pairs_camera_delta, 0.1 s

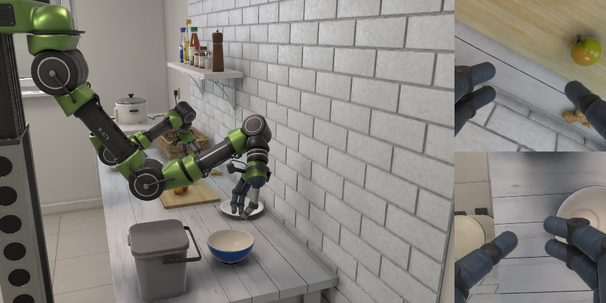R 39 169 1134, -32 94 15, -36 -26 90, 23, tips 0 -20 144, 12 20 146, -12 20 146. L -147 36 1835, 34 90 27, -62 0 79, 61, tips 0 40 146, 12 -38 146, -12 -38 146. Camera 692, -1 -96 -28

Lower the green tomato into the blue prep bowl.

R: position x=+9 y=+46 z=+31 rotation rx=+12.3 ry=-1.5 rz=+5.6 grip=-6 thumb thumb_x=+0 thumb_y=+1 thumb_z=+0 index index_x=+0 index_y=-1 index_z=+0 middle middle_x=+0 middle_y=-1 middle_z=+0 | L: position x=-18 y=+7 z=+29 rotation rx=+3.2 ry=+3.1 rz=+7.9 thumb thumb_x=+0 thumb_y=+0 thumb_z=-1 index index_x=+0 index_y=+0 index_z=+0 middle middle_x=+0 middle_y=+0 middle_z=+0
